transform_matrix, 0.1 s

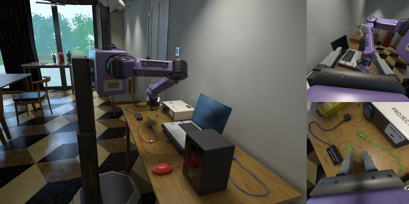R 386 8 110, 28 51 -81, 85 -53 -3, 35. L 415 90 378, 7 -99 -8, -100 -6 -4, 94. Base. Camera -168 -1138 585, 41 86 -31, 91 -42 3
right matrix: 0.445 0.850 0.282 0.386 0.683 -0.526 0.507 0.008 0.580 -0.033 -0.814 0.110; gripper: 0.035
left matrix: -0.030 -0.997 0.066 0.415 -0.087 -0.063 -0.994 0.090 0.996 -0.035 -0.084 0.378; gripper: 0.094
base: 0.000 0.000 0.000

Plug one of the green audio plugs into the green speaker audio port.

right matrix: 0.035 0.999 0.007 0.382 0.795 -0.032 0.606 0.047 0.606 -0.015 -0.796 0.093
left matrix: -0.030 -0.997 0.065 0.415 -0.086 -0.063 -0.994 0.090 0.996 -0.035 -0.084 0.378
